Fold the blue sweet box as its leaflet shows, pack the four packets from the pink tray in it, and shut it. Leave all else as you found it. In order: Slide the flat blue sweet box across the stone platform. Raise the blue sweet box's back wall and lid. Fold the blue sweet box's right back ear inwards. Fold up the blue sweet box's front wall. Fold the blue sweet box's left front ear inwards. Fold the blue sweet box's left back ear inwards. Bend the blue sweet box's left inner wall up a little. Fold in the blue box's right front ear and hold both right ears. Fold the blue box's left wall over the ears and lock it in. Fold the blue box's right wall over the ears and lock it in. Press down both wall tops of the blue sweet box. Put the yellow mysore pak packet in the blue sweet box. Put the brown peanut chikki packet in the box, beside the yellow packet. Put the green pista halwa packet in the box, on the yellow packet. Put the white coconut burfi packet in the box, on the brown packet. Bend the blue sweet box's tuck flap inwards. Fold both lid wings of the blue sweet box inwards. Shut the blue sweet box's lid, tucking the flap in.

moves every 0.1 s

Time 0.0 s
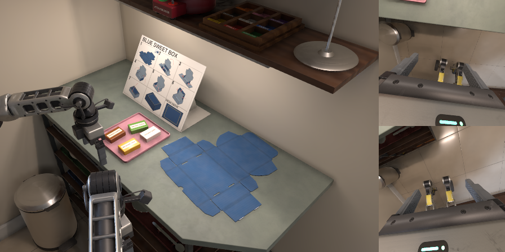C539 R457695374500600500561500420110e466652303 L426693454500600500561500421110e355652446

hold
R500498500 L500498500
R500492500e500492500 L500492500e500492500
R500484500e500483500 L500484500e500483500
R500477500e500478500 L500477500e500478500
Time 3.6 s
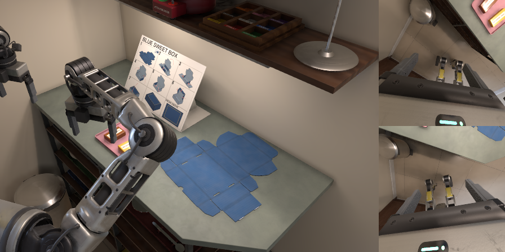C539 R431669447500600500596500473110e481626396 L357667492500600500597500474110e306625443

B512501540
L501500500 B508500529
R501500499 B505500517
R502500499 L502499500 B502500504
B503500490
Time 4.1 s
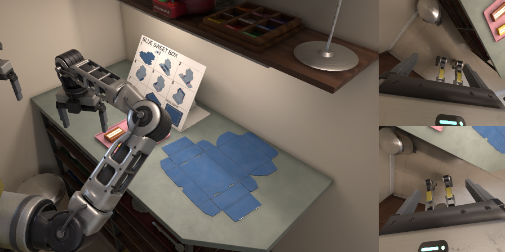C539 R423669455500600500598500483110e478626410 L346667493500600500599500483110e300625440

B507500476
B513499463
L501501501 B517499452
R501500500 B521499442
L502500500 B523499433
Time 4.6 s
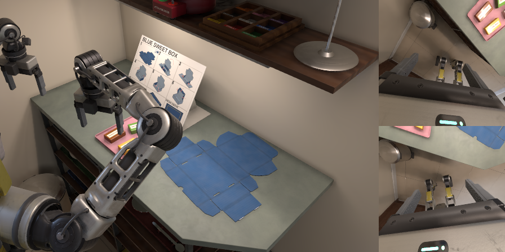C539 R438669454500600500595500469110e485626401 L367667503500600500595500469110e313625457

B525498427
B526498424
R501500499 B526498423
B526498424
B525498428
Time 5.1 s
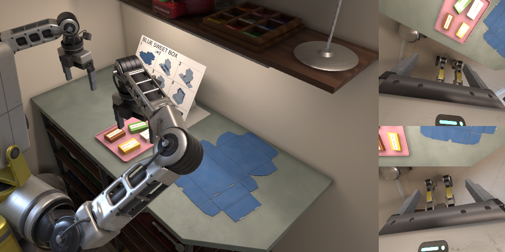C539 R465669447500600500583500444110e496626383 L410667514500600500583500444110e346625485

B522499435
B519499444
R499500500 B515499455
R499500501 L499500500 B511500467
B507500480
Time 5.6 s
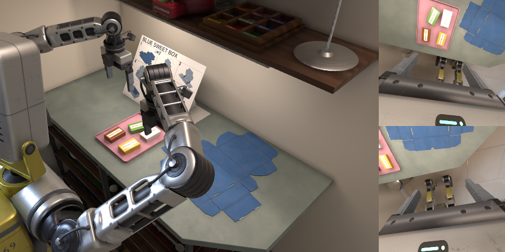C539 R482669439500600500570500429110e500626370 L441667514500600500571500429110e372625498

hold
L498499500
hold
hold
R500500501
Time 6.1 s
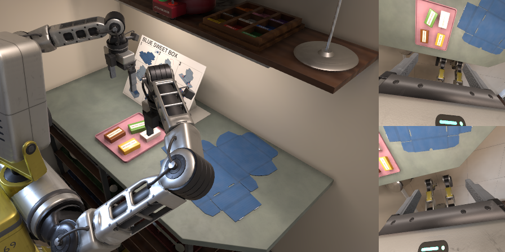C539 R482669438500600500569500428110e500626369 L442667514500600500570500428110e373625499

hold
hold
hold
R523516505502501497460 L517518504506501496460
R547532510504502495460 L535536508512502492460
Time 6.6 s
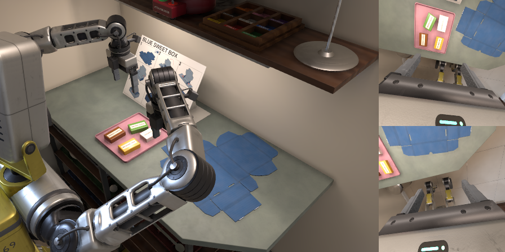C539 R488673440503600502569499427078e501627369 L447671515504600506569501428084e374626499

R560540512505503494460 L544545509516503490460
R560537513505503493460e512519497 L543544509516503490460
R558534513506503493460e510517499 L541543509515503490460
R560534513506503493471e509519501 L542543510514503490460
R561536513506502493500e509521504 L543544510513503491500e529514497
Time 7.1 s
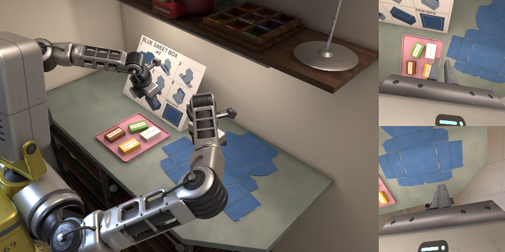C539 R520692446514598511565499424000e507638368 L469695520521593531566510426000e385632500

R560536513506502493500 L543543510511504491500e531521499
R558537513506503493500 L543543510510504492500e531529501
R556540513506503493500 L543544510510504492500
R553544512505502494500 L543543509509504493500
R549548511505502494500 L543543509509505493500e532542494
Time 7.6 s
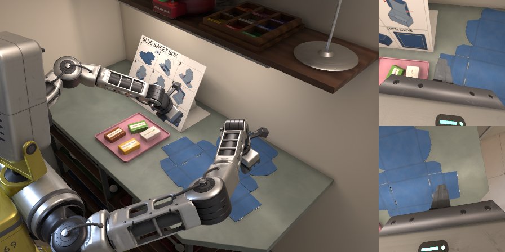C539 R549714453525595519561499421000e511651374 L492717525535582544562515423000e403646499

R540555509505502495500 L543543510508505493500e531546491
R529556507504501496500 L539541510507504494500e529544486
R516537504 L525525506505503496500
R506514502 L509509502
hold
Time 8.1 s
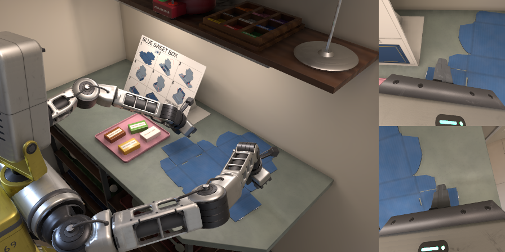C539 R560732455530593523560500420000e512664380 L505731528543576549559517421000e414663494

R499499501
hold
hold
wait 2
R504520503 L504520503
R507538505 L507538505
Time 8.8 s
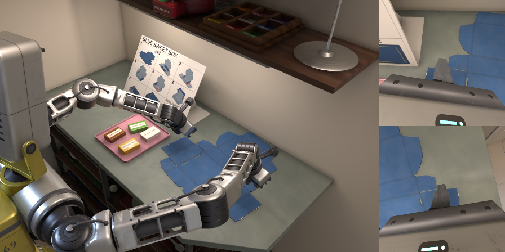C539 R560734456530593523560500420000e512665381 L505733529544575549559517421000e415666494

R506538504 L506538503e509534492
R502520501 L502520501e502520497
R496506497 L495507497
R492501494 L493501493
R492501494 L496501490
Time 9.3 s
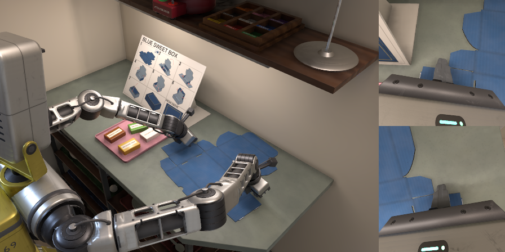C539 R561745456530592523560500420000e512671383 L506744529544575549559517421000e416673493

R494501495 L500501486500499501500
R488501488500499500500 L490501478500498500500
R479501478500497501500 L475502469500497500500e485485514
R474501472499496501500 L465501466499496501500e480489518
R474501472499496501500 L465501466499496501500
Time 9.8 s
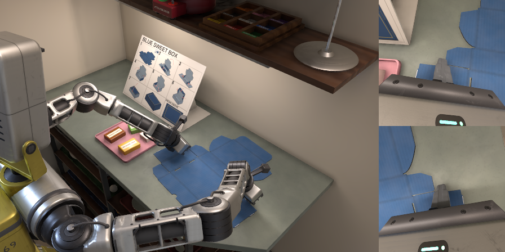C539 R553745448530592524563500422000e514667371 L497744516542575551562517424000e412668497

R474501473499496501500e502489468 L466501466500496500500
R474501472499496501500e501491471 L466501466500496500500
R474501473499496501500e499492470 L466501466500496500500
R475501474500496501500e499501470 L466501468500496501500
R480501479e499508473 L472501472499497501500
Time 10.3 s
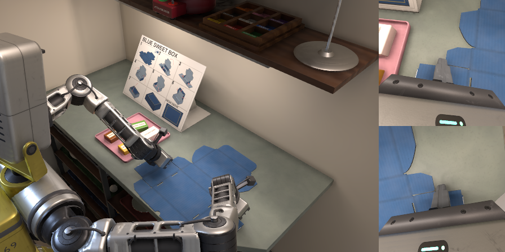C539 R539745434528592526569500427000e515663355 L479744498538575554567517428000e407664500

R487501485499498501500 L479501480499497501500
R493501492 L488502489
hold
L500501499500500500500
R500501500500500500500
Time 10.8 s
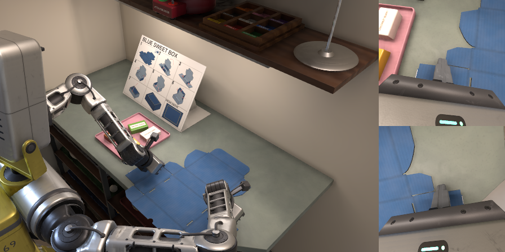C539 R536745429527593526570500429000e514664349 L474744493537575555569517430000e407663500

hold
hold
R503490502502514509500 L504483489494493501500
R506480505505528518500 L507468475488484501540
R509475507507535522500 L508471457481473500540
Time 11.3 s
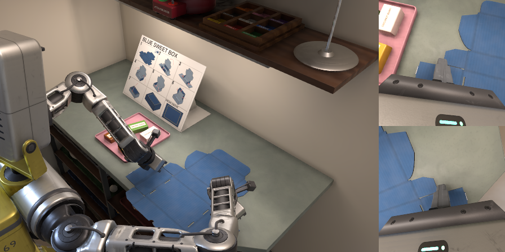C539 R537741430520595525554510417000e514664350 L475737488530580552576512437012e408660499

R510480507507537524500 L506487444476465501540
R511484508507539525500 L505496437473462502540
R512487508507539525500 L504497436472462501540
R513488508507538524500 L503498436472462501530
R514489509507538524500e501503508 L504502438474464501500
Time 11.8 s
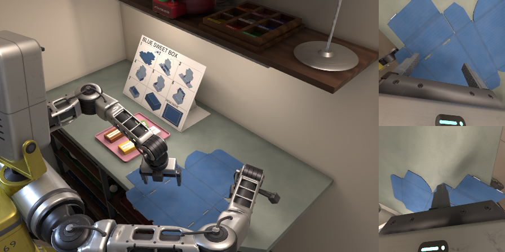C539 R543732434496595532478530407000e515665353 L478733456503598519600497497110e420667489

R514490509507539524500e501502507 L507518446481474501500
R514490510506539525500 L507532457489485500500
R509498510502538528500 L505529475496493500500
R503506510499537532500 L502518491499498499500
R500511511497536535500 L501507500503500495500
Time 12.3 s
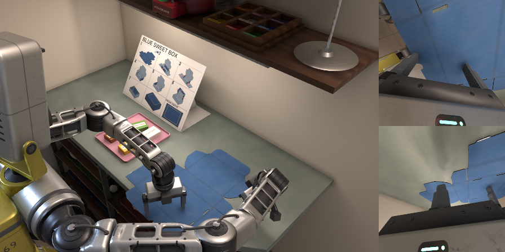C539 R548730439478586546414505449000e515669359 L480744437500600500597500525110e425677481

R500511511497536535500 L499501501507500492500
R500511510496536535500 L499498501509500490500
R501510510496536535500 L499499500509501490500
R500510511497536535500 L500499500509501490500
R500510511497537535500 L500499501509500490500
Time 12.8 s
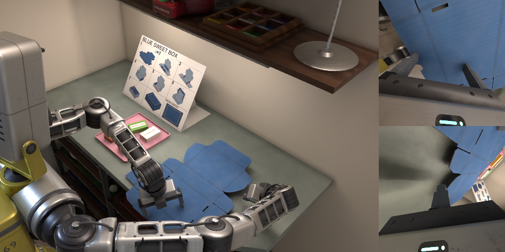C539 R548735445463569562417445511000e514679367 L480743437516598514595481523110e425674482

R501511510496537535500 L499499501509500490500
R500510512496534533500 L500499501509500490500
R494508520498522521500e499504499 L500500501506501494500
R487506528
R483506533
